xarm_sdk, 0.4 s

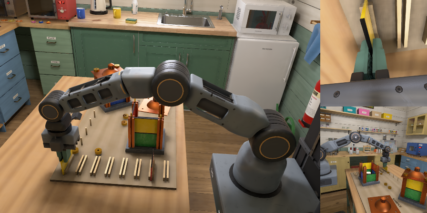R 665 -30 63, 0 0 -100, -100 1 0, 3. Base. Camera 363 598 649, 1 -86 -52, -100 -4 5
arm.set_servo_cartesian([665.2, -30.4, 62.6, 179.9, 0.2, -90.5])
arm.set_gripper_position(30)
base.move(0.0, 0.0, 0.0)

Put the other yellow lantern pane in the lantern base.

arm.set_servo_cartesian([663.7, -32.9, 105.6, 179.7, 0.2, -91.5])
arm.set_gripper_position(3)
